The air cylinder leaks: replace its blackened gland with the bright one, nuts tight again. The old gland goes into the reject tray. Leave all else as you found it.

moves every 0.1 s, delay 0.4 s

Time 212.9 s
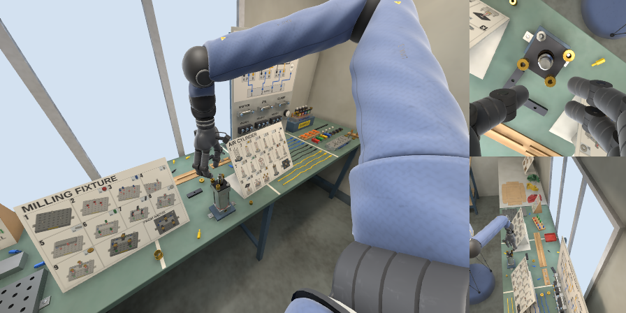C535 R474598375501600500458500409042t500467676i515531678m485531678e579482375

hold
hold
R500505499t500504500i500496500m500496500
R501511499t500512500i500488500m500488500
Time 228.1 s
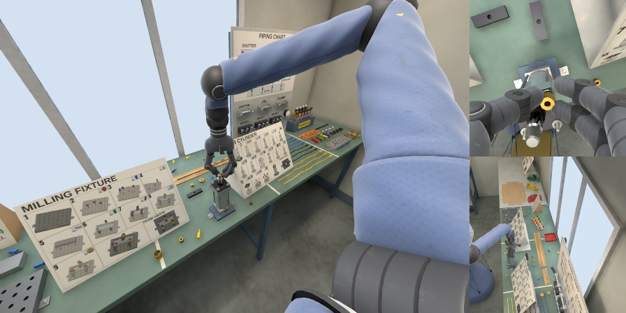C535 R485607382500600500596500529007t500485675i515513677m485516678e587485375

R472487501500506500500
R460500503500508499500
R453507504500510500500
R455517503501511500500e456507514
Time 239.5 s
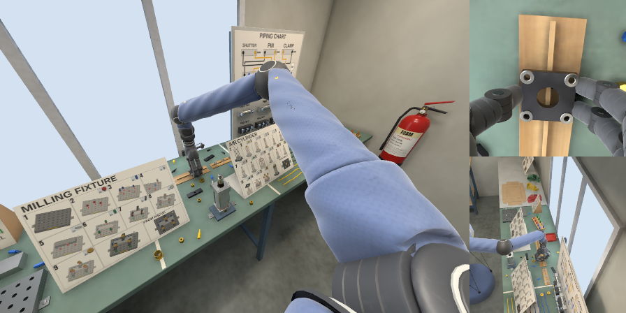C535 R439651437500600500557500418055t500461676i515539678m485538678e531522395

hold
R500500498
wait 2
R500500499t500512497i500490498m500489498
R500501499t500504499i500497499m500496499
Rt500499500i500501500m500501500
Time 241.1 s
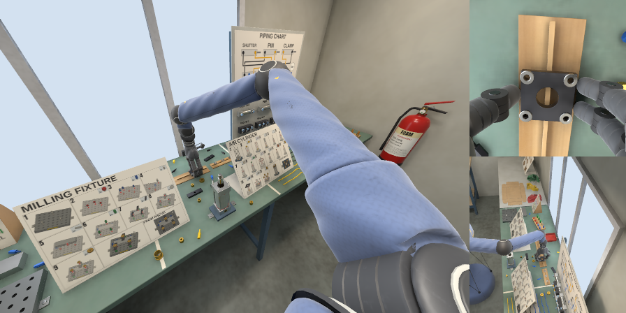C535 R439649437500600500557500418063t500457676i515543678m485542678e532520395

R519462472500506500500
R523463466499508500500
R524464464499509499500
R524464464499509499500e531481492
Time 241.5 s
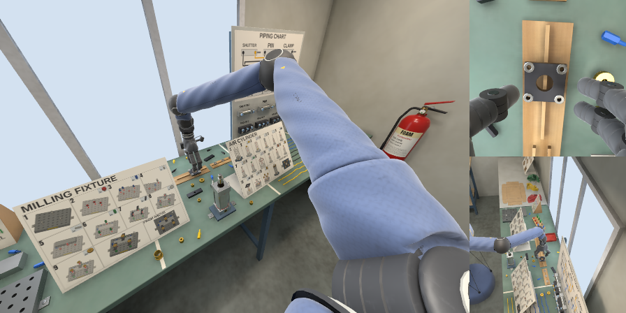C535 R441634435500600500555501416064t500456676i515543678m485542678e538510392

R524464463499508499500e531481491
R524464463499508499500e531483491
R524465463499509499500e530485490
R524465463499509499500e530486489
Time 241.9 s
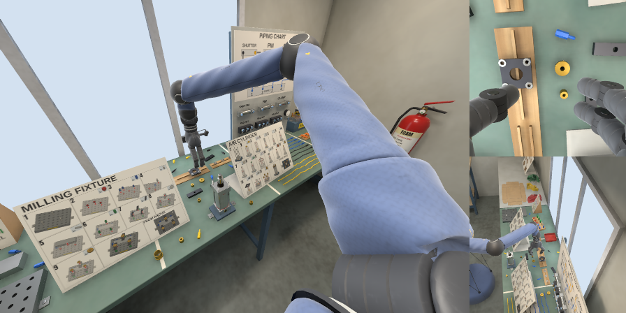C535 R450619421500600501545501411064t500456676i515543678m485542678e553502389

R525467462499509499500e530488489
R526470460499509499500e531486488
R527477457499509499500e529474480
R527483455499509499500e526465473
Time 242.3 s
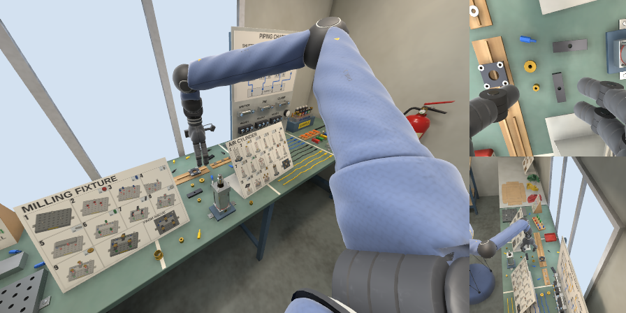C535 R460605406499600501533501406064t500456676i515543678m485542678e567494385

R527488453499509499500e527475477
R526492456499508500500e528491486
R520496466498506500500e522500493
R513498478498504499500
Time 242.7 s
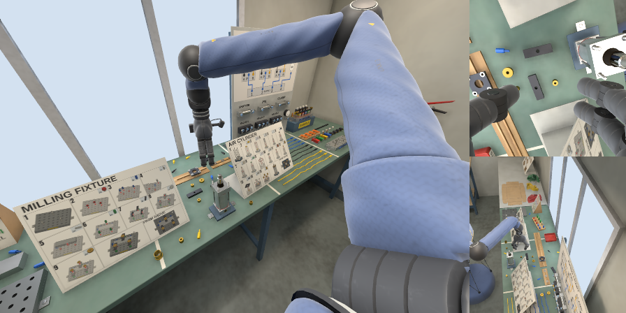C535 R471594389500600501521501402064t500456676i515543678m485542678e579483376

R505499489499502499500
hold
hold
hold
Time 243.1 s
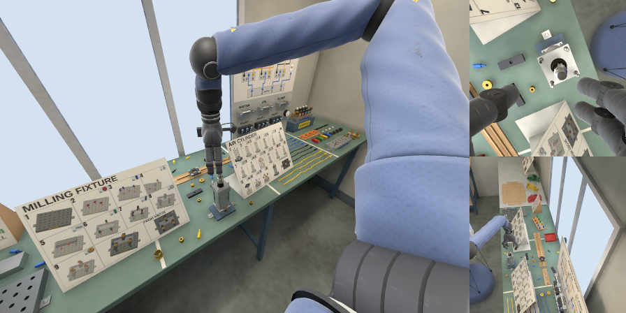C535 R481592374499600501510501401064t500456676i515543678m485542678e587481372

R500503498t500504500i500496500m500496500
R500508498t500512500i500488500m500488500
R500512498
R499512498t500512500i500488500m500488500
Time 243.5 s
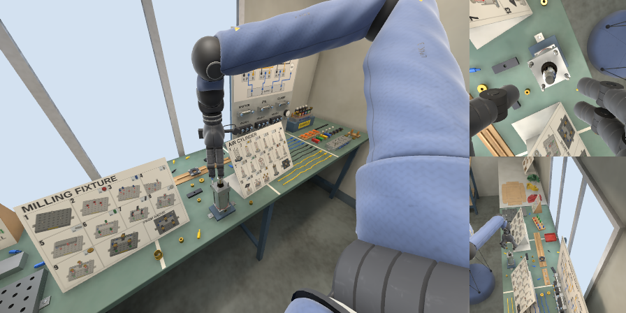C535 R482592372500600500509500400064t500456676i515543678m485542678e588480371

R499513498t500502500i500499500m500499500
R499512498t500506498i500495499m500495499
R500512499t500501500i500499500m500499500
R500513498t500506499i500495499m500495499
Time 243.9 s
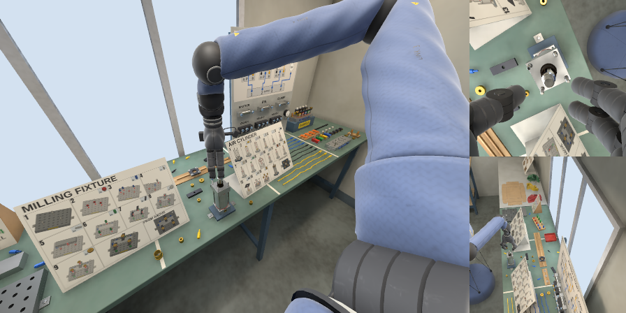C535 R482596372500600500509500400043t500467676i515532678m485532678e587483373

R500513498t500500501i500499501m500498501e500508505
R499513498t500502500i500498500m500498500e500507504
R499513498t500507498i500494499m500494499e500508505
R500513499t500501500i500499500m500499500e500510506
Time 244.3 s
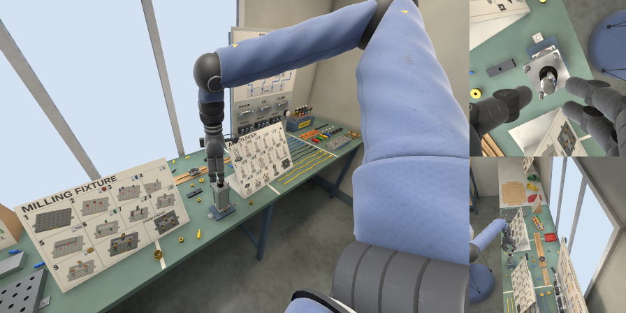C535 R482601372500600500509500400034t500472676i515528677m485528678e586486376

R500512499t500505499i500495499m500495499e501509505
R500510498t500496502i500502501m500502501e501508504
R499505498
hold
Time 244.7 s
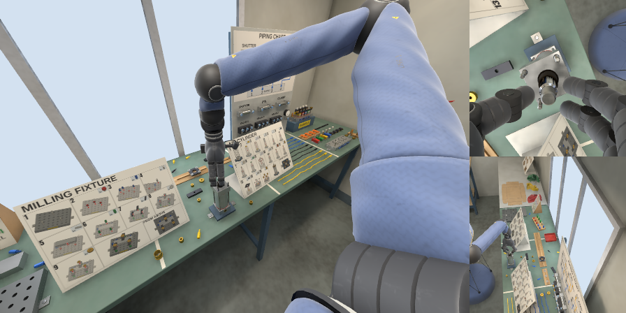C535 R482608372500600500509500400025t500477675i515524677m485523677e585488378

hold
hold
Rt500505500i500495500m500495500
hold
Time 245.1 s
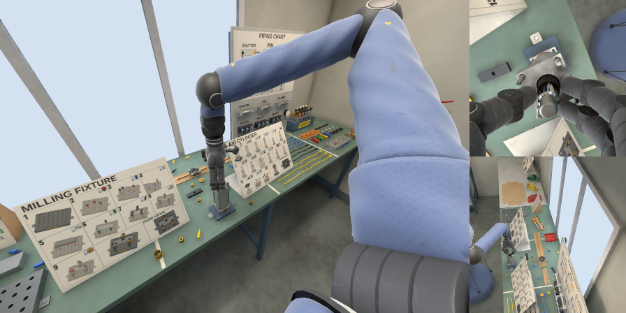C535 R482611372500600500509500400028t500474676i515525678m485524678e584490378

Rt500505500i500495500m500495500
Rt500505500i500495500m500495500
Rt500502500i500499500m500499500
Rt500505498i500496499m500497499
Rt500511495i500491496m500493497
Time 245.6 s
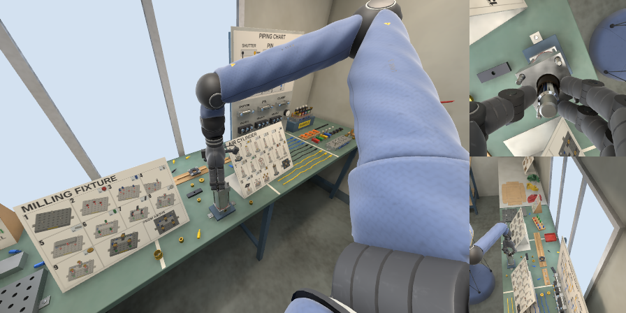C535 R482611372500600500509500400021t500478677i515521678m485521678e584490378

Rt500515494i500487495m500490496
Rt500513495
Rt500512495i500485495m500495498
R500497498i500484495
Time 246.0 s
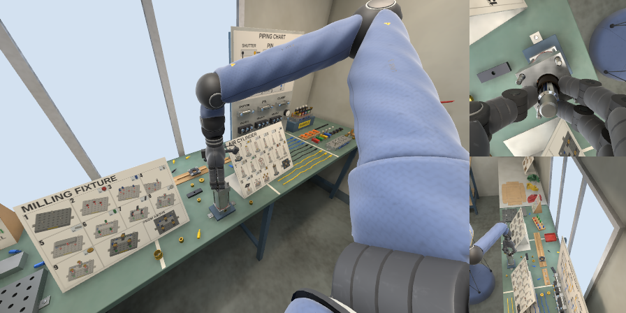C535 R482611372500600500509500400016t500480676i515521678m485517678e584490379

R500494498m500498500
R500489498
R499483499
R499478499
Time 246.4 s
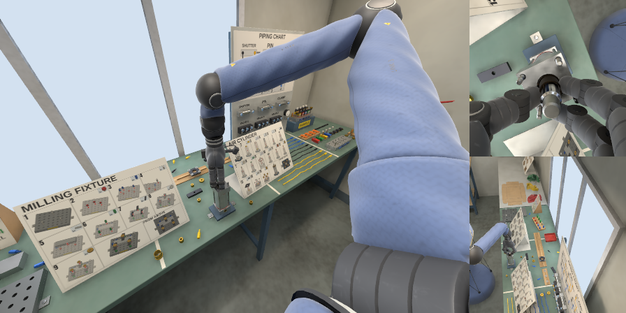C535 R482611372500600500509500400010t500483675i515521678m485508674e584490378

R499473498e507489491
R500469499e508486489
R499466499t500512496i500483494e507486489
R494470503e501489493
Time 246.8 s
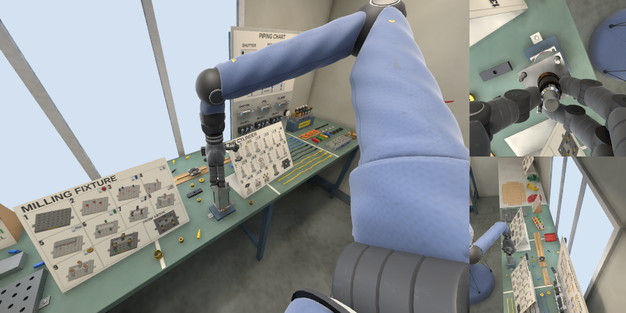C535 R482606372500600500509500400009t500483675i515521678m485507674e586487376

R486479511e491492498
R476489521e479495504
R468497529e470499508
R463502533500501500500e464502511
